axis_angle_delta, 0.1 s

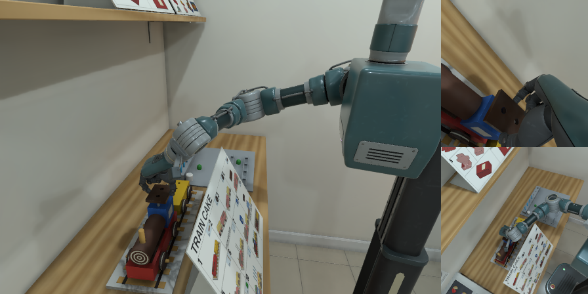R 560 128 169, 7 -25 -97, 98 22 1, 36, tips 15 11 124, 15 80 125, 7 45 65, -10 42 57, -22 42 52. Base. Camera 191 674 615, 29 -86 -43, -94 -33 3

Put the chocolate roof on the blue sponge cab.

position: 0.0 0.1 -0.3; gripper: 2.1; thumb: 0.0 0.8 -0.1; index: 0.1 -0.7 -0.1; middle: 0.0 0.0 0.0; ring: 0.0 -0.1 0.1; little: 0.0 0.0 0.0
base: 0.0 0.0 0.0
